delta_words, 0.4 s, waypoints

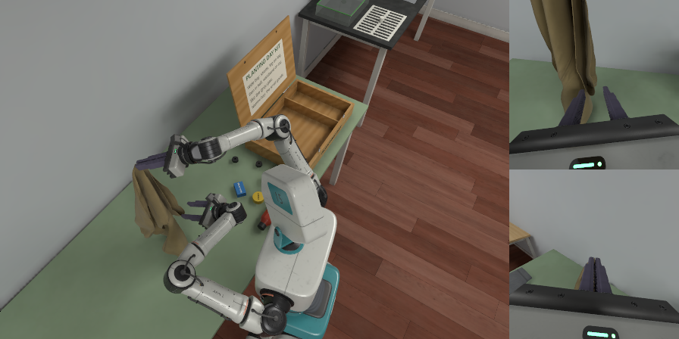R -367 1014 739, -91 41 7, 7 0 100, 3. L -259 1332 749, -76 55 34, 33 -12 94, 44. Base. Camera 1621, 0 81 58, 100 0 0

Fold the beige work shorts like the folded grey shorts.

R up 1 tipaway 0 close 3 L right 0 tipaway 0
